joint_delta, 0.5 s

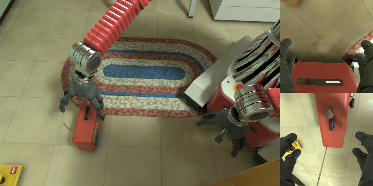R joints 58 40 -37 65 48 -54 -122, 686 -422 203, 33 3 -94, -62 76 -20, 111, tips 18 -64 146, 18 63 147, -18 63 147, -18 -63 147. L joints 26 -6 -39 98 -9 -98 128, 396 -16 206, -1 0 -100, 0 -100 0, 126, tips 18 74 147, 18 -74 147, -18 -74 147, -18 74 147. Torso joints 21. Camera 767 -46 865, -37 -36 -85, -73 69 2

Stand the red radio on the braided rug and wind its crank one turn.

R503507497511502502506500t500500501i500500500m500500500r500500500 L503499499505497499500500 T497
